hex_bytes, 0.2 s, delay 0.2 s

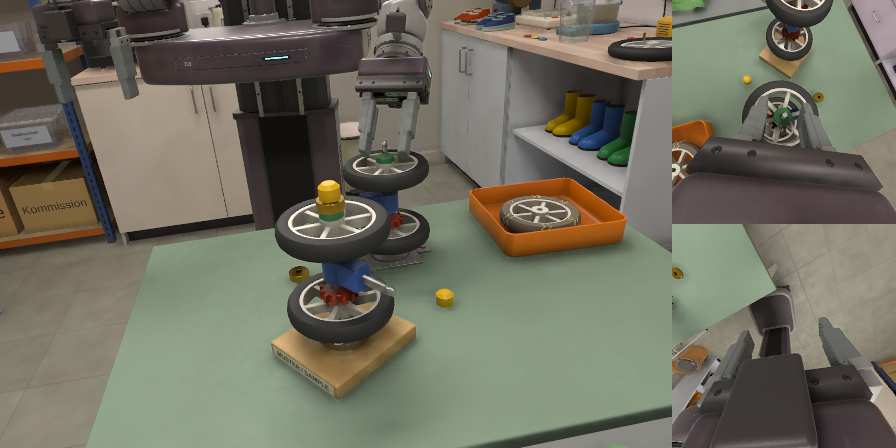R -367 133 763, 0 100 0, -99 0 13, 94. L 47 223 664, -22 76 -61, -94 0 35, 44. Camera 394, -4 45 89, 100 9 0

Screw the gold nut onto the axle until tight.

8008008008008008000008708357B57CF7B684788D
